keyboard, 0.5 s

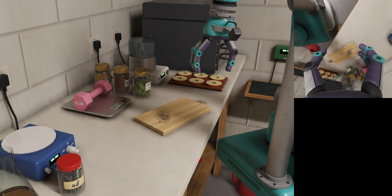R 165 217 689, -9 100 4, -97 -7 -24, 75, tips 0 -46 122, 10 43 123, -10 43 123. Camera 1372, 0 40 92, 100 1 0

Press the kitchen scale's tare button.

> a70 f31 w84 i1 e10 j8 x25 thumb 0 12 0 index 0 -9 0 middle 0 -9 0
